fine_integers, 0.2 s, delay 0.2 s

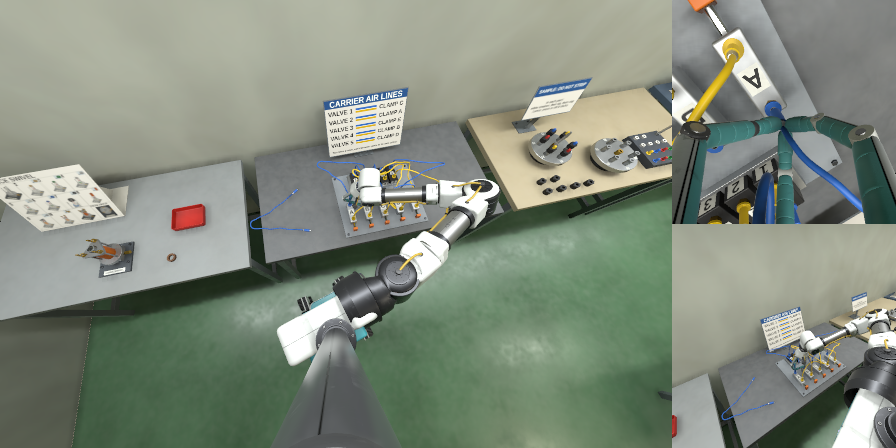R 459 -341 104, 26 9 -96, 93 25 27, 3, tips 0 -9 199, 6 4 200, -5 5 199. Base. Head -28 69. Camera 23 -37 1140, 32 -16 -93, -46 -89 0
45896,-34099,10435,18036,23578,3443,300,0,-935,19887,623,424,19978,-507,455,19943,0,0,0,-4821,12000

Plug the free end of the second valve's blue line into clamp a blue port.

45894,-34147,9784,18044,23582,3458,1753,0,894,19172,-1685,-952,18768,1708,-1018,18739,-11,5,2,-4819,12000
